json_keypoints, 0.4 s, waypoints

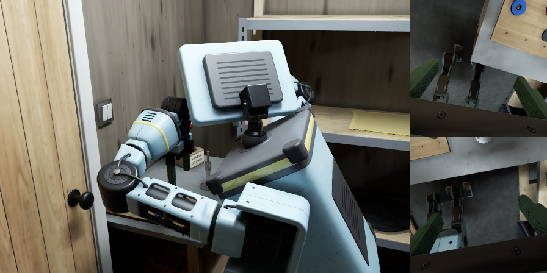R 249 -371 315, 4 4 -100, -3 -100 -4, 110. L 363 -46 223, 0 0 -100, 0 -100 0, 110. Base. Camera -47 956 726, 29 -90 -33, -95 -30 -2
{"right": {"points": [243.5, -375.2, 434.5, 250.8, -305.8, 317.3, 246.5, -435.6, 312.1]}, "left": {"points": [362.8, -45.7, 343.0, 363.0, -111.1, 223.2, 362.7, 18.9, 222.8]}, "base": [0.0, 0.0, 0.000]}

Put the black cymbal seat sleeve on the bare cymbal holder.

{"right": {"points": [291.8, -439.8, 411.0, 332.5, -350.9, 315.8, 316.9, -475.3, 281.6]}, "left": {"points": [362.9, -45.8, 342.9, 363.2, -111.1, 223.1, 362.8, 18.9, 222.7]}, "base": [-0.1, 0.0, 0.000]}
